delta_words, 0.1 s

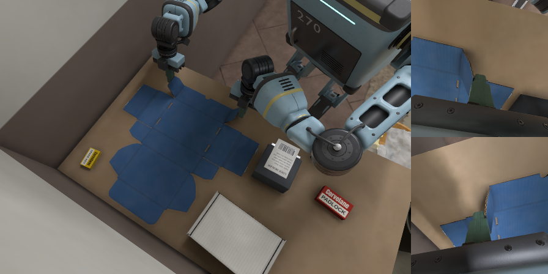R -173 758 574, -9 98 -20, 85 -3 -52, 0. L 96 759 414, -13 98 -16, 85 3 -52, 0. Base. Camera 818, -4 92 39, 100 5 0

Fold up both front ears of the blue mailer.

R right 27 up 4 near 18 tipnear 2 ccw 1 tipright 3 L left 29 up 3 away 17 tipaway 2 cw 1 tipleft 3 open 1 B500500500
